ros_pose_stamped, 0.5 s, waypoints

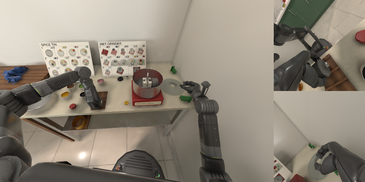R 554 -244 146, 72 58 -38, 62 -79 -4, 19, tips 15 30 124, 23 64 125, 6 64 125, -10 40 66, -21 39 59. L 417 334 48, 29 -12 -95, 94 21 26, 61, tips 15 -10 124, 23 -86 126, 6 -86 125, -10 -40 64, -21 -39 57. Base. Head 7 47. Camera 85 11 578, 66 8 -75, 12 -99 0
right_pose: {position: {x: 0.5542, y: -0.2445, z: 0.1464}, orientation: {x: -0.790, y: -0.262, z: -0.519, w: 0.196}}
right_gripper: {position: 0.0194}
right_thumb: {thumb_x: 0.0152, thumb_y: 0.0297, thumb_z: 0.1241}
right_index: {index_x: 0.0235, index_y: 0.0643, index_z: 0.1249}
right_middle: {middle_x: 0.0061, middle_y: 0.0641, middle_z: 0.1252}
right_ring: {ring_x: -0.0098, ring_y: 0.0403, ring_z: 0.0659}
right_little: {little_x: -0.0213, little_y: 0.0391, little_z: 0.0593}
left_pose: {position: {x: 0.4167, y: 0.3341, z: 0.0480}, orientation: {x: 0.628, y: 0.763, z: 0.048, w: 0.150}}
left_gripper: {position: 0.0614}
left_thumb: {thumb_x: 0.0147, thumb_y: -0.0098, thumb_z: 0.1244}
left_index: {index_x: 0.0233, index_y: -0.0860, index_z: 0.1255}
left_middle: {middle_x: 0.0059, middle_y: -0.0862, middle_z: 0.1254}
left_ring: {ring_x: -0.0097, ring_y: -0.0400, ring_z: 0.0639}
left_little: {little_x: -0.0207, little_y: -0.0390, little_z: 0.0573}
base: {forward: 0.0000, left: 0.0000, turn_left: 0.000}
head: {pan: 0.120, tilt: 0.819}

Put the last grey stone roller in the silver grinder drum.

right_pose: {position: {x: 0.5545, y: -0.2443, z: 0.1463}, orientation: {x: -0.790, y: -0.262, z: -0.519, w: 0.197}}
right_gripper: {position: 0.0199}
right_thumb: {thumb_x: 0.0153, thumb_y: 0.0294, thumb_z: 0.1242}
right_index: {index_x: 0.0231, index_y: 0.0636, index_z: 0.1243}
right_middle: {middle_x: 0.0061, middle_y: 0.0642, middle_z: 0.1253}
right_ring: {ring_x: -0.0099, ring_y: 0.0404, ring_z: 0.0660}
right_little: {little_x: -0.0211, little_y: 0.0391, little_z: 0.0594}
left_pose: {position: {x: 0.4204, y: 0.3251, z: 0.1154}, orientation: {x: 0.525, y: 0.838, z: 0.056, w: 0.138}}
left_gripper: {position: 0.0464}
left_thumb: {thumb_x: 0.0187, thumb_y: -0.0518, thumb_z: 0.1134}
left_index: {index_x: 0.0223, index_y: -0.0631, index_z: 0.1225}
left_middle: {middle_x: 0.0060, middle_y: -0.0642, middle_z: 0.1204}
left_ring: {ring_x: -0.0097, ring_y: -0.0401, ring_z: 0.0591}
left_little: {little_x: -0.0205, little_y: -0.0389, little_z: 0.0537}
base: {forward: -0.0001, left: 0.0000, turn_left: 0.000}
